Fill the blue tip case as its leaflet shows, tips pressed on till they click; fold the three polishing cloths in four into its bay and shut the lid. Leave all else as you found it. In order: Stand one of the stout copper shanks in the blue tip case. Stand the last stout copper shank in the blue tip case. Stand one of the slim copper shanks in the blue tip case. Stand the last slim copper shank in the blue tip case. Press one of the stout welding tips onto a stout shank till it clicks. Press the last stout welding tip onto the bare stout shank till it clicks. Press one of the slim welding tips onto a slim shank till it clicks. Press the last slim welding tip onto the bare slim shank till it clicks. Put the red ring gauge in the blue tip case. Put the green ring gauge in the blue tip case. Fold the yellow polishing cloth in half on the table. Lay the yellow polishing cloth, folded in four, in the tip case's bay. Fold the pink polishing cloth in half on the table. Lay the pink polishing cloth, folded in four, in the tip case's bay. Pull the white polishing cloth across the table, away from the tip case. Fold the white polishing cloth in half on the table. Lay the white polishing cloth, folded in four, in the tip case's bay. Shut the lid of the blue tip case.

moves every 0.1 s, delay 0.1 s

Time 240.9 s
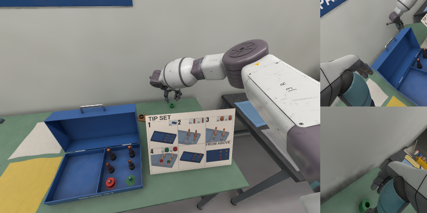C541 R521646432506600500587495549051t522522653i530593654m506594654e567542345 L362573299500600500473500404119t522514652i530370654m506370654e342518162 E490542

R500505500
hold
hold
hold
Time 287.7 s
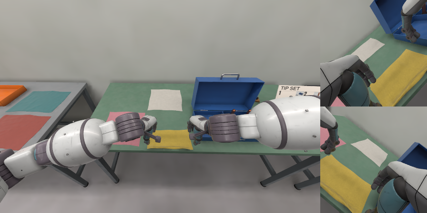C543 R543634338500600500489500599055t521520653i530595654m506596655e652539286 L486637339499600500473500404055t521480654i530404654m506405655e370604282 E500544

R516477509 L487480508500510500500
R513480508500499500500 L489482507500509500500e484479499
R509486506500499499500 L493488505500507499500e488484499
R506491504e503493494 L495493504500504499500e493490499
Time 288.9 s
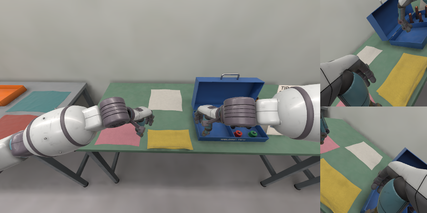C543 R552622343501600500486500599055t521520653i530595654m506596655e658533275 L481628342501600500456501410058t521481654i530403654m506403655e361592281 E500544

R522493498500498501500 L510501502500511501500
R528491498500498501500 L513502502500514500500
R532491498500498500500 L515502502500516500500
R533491497500498500500 L515502503500517500500
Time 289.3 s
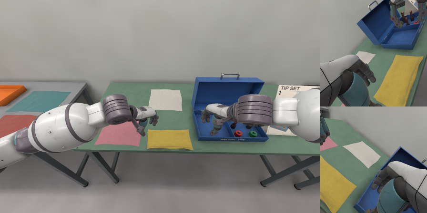C543 R561619342500600500483500599055t521520653i530595654m506596655e663534264 L485629344500600500441500419059t521482654i530402654m506402655e362592283 E500544

R533490498500497500500 L516502504499517500500
R533490498500497501500 L515503504499517500500
R533490498500498501500 L515503503500517500500
R532490498500498500500 L516503503500517499500
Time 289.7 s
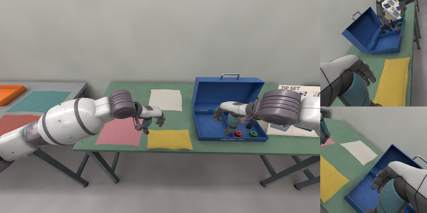C543 R577615341499600500479500598055t521520653i530595654m506596654e671537242 L493630345499600500420499439060t521482654i530402654m506402655e366590289 E500544

R532491497500498500500 L516504503499517499500
R533492497500498500500 L516506503500517500500
R533493497500498500500 L517509502500517500500e513498515
R533494496500498500500 L519513502500517500500
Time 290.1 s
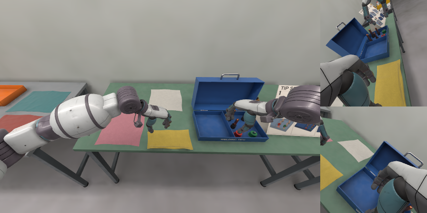C543 R589611340500600501476499597055t521520653i530595654m506596655e673540231 L499632346500600500409500459060t521482654i530402654m506402655e370590293 E500544

R534495495500498500500 L519515503500517500500
R534496495499498500500 L519516502499517500500
R533497495499498500500e499512473 L519517502499516500500
R533498495500498500500 L518520502500515500500
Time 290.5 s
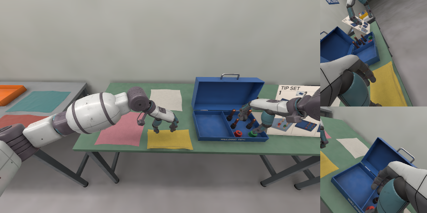C543 R605609337500600500473500596055t521520653i530595654m506596655e673546215 L508639347499600500401499486060t521482654i530402654m506402655e379592300 E500544

R533498494500498500500 L515522501500513500500
R530498494500498500500 L510523500500508500500
R526498495500498500500 L505524500500504500500
R518498497 L502519500500502500500
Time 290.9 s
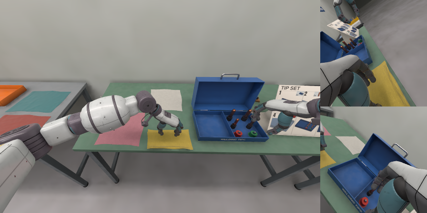C543 R618608335499600501470499595055t521520653i530595654m506596655e672549206 L512648347499600499400499499060t521482654i530402654m506402655e385596302 E500544

R511499498e498505496 L500512501
hold
R501500500
hold
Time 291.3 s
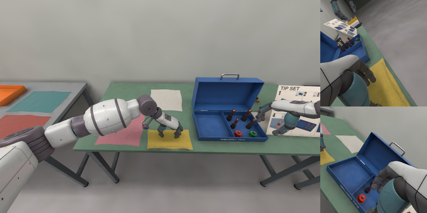C543 R621608335499600500469500595055t521520653i530595654m506596655e672551205 L512652348499600500400499500060t521482654i530402654m506402655e386598302 E500544

L500500500
L500500500
L500502500
L500503500
L500504500
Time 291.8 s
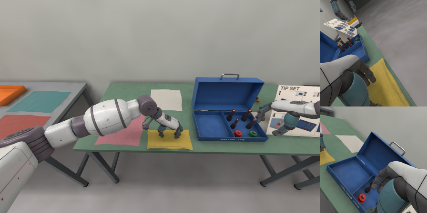C543 R621608335499600500469500595055t521520653i530595654m506596655e672551205 L512653348499600500400499500060t521482654i530402654m506402655e386598302 E500544

L500504500
L500504500
L500504500
L500504500
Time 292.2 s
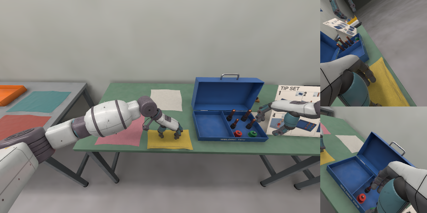C543 R621608335499600500469500595055t521520653i530595654m506596654e672551205 L512654348499600500400499500060t521482654i530402654m506402655e386599301 E500544

L500504500
L500504500
L500504500
L500504500
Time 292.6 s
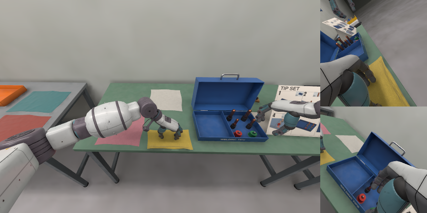C543 R621608335499600500469500595055t521520653i530595654m506596655e672551205 L512656348499600500400499500060t521482654i530402654m506402655e386599301 E500544

L500504500
L500504500
L500505500
hold
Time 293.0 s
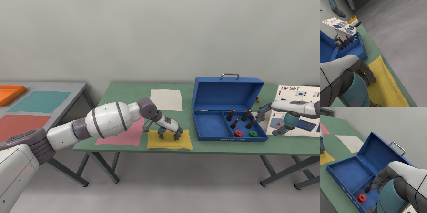C543 R621608335499600500469499595055t521520653i530595654m506596655e672551205 L513657348500600500400500500060t521482653i530402654m506402655e387600301 E500544

hold
hold
L499504500
hold
Lt501499499i500499500
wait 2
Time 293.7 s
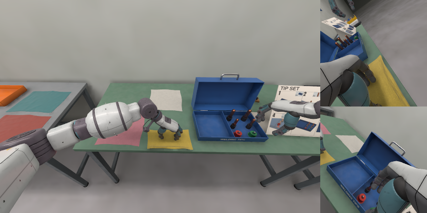C543 R621608335499600500469500595055t521520653i530595654m506596655e672551205 L513657348499600500400499500060t521482653i530402654m506402654e387600301 E500544

hold
Lt500497500i500503500m500503500
Lt500495501i500505500m500505500
hold
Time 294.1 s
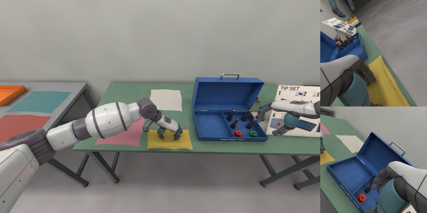C543 R621608335499600500469499595055t521520653i530595654m506596655e672551205 L513657348500600500400500500058t522481653i530403654m506403654e387600301 E500544

Li500505500m500505500
Lt500496500i500504500m500505500
Lt500496500i500504500m500505500
Lt500495500i500504500m500505500
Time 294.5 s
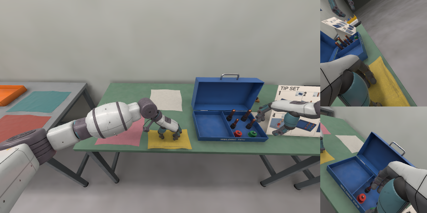C543 R621608335499600500469499595055t521520653i530595654m506596655e672551205 L512657348499600500400499500049t521478653i530409654m506410654e387600301 E500544

Lt500495500i500504500m500505500
Lt500495500i500504500m500505500
Lt500495500i500504500m500505500
Lt500495500i500504500m500505500
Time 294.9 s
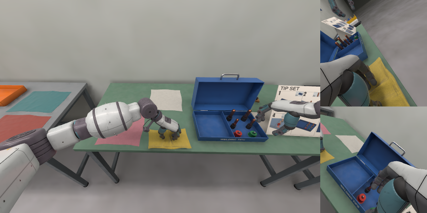C543 R621608335499600500469499595055t521520653i530595654m506596655e672551205 L512657348499600500400499500040t521475653i530414654m506416654e387600301 E500544

Lt500494500i500504500m500505500
Li500504500m500505500
Lt500494499i500504500m500505500
Lt501494499i500504500m500505500
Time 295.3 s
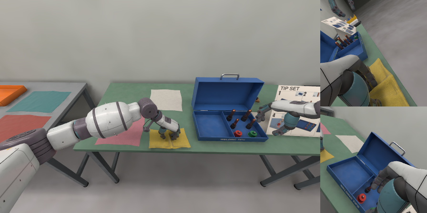C543 R621608335499600500469499595055t521520653i530595654m506596655e672551205 L512657348499600500400499500028t521470653i530419654m506423654e387600301 E500544

Lt501494500i500504500m500505500
Li500504500m500505500
Lt500496500i500503500m500505500
L500504499t500495500i500504500m500505500
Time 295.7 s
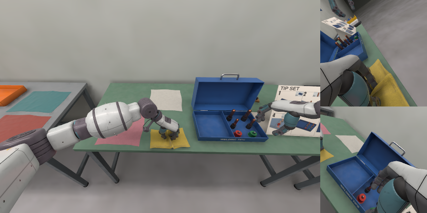C543 R621608335499600500469499595055t521520653i530595654m506596655e672551205 L512657348499600500400499500018t521465653i530424654m506429654e387600301 E500544

Lt500495500i500504500m500505500
Lt500495500m500505500
Lt500495500i500504500m500505500
Lt500494500i500504500m500505500
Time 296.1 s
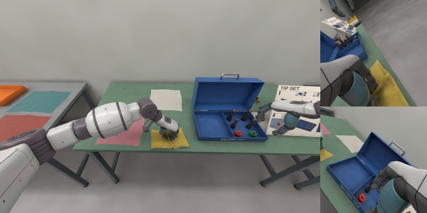C543 R621608335499600500469499595055t521520653i530595654m506596655e672551205 L512657348499600500400499500010t521461653i530428654m506434655e387600301 E500544

Lt501494500i500504500m500506500
Lt501500500i500504500
Li500504501
Li500505500
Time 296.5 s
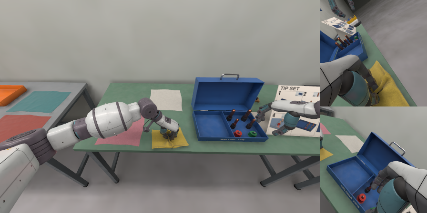C543 R621608335499600500469499595055t521520653i530595654m506596655e672551205 L513657348499600500400499500001t521457653i529432655m506439655e387600301 E500544

Li500506500
Lt501494499m500502499
Lt502485496i500508496m500504497
Lt503476493i500513494m501507496
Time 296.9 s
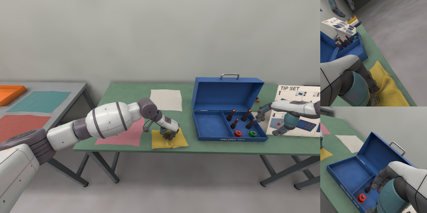C543 R621608335499600500469499595055t521520653i530595654m506596655e672551205 L513657348499600500400499500000t521458653i530437655m506439655e387600301 E500544

Lt503474491i499515493m501508495
hold
hold
hold
hold
